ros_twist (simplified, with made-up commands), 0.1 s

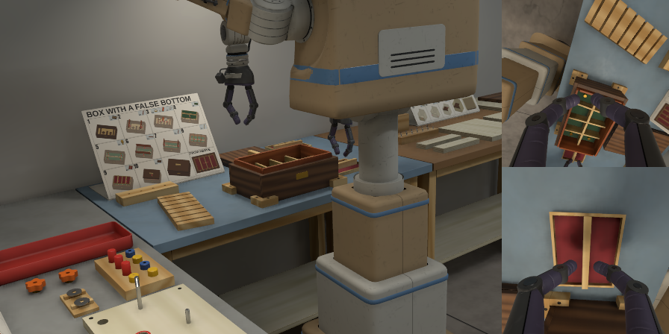R 436 -191 881, 0 0 -100, -99 -14 0, 22, tips 0 -20 146, 0 19 147. L 293 237 1074, -1 0 -100, 89 46 -1, 14, tips 0 15 146, 0 -15 146. Base. Camera -1138 912 1381, 87 -42 -27, -45 -89 -7

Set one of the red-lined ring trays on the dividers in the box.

right_twist: {linear: {x: -0.001, y: -0.002, z: -0.067}, angular: {x: 0.00, y: 0.00, z: 0.04}}
right_gripper: {position: 0.022}
right_thumb: {thumb_x: 0.000, thumb_y: 0.000, thumb_z: 0.000}
right_index: {index_x: 0.000, index_y: 0.000, index_z: 0.000}
left_twist: {linear: {x: 0.000, y: 0.000, z: 0.000}, angular: {x: 0.00, y: 0.00, z: 0.00}}
left_gripper: {position: 0.014}
left_thumb: {thumb_x: 0.000, thumb_y: 0.000, thumb_z: 0.000}
left_index: {index_x: 0.000, index_y: 0.000, index_z: 0.000}
cmd_vel: {linear: {x: 0.000, y: 0.000}, angular: {z: 0.00}}
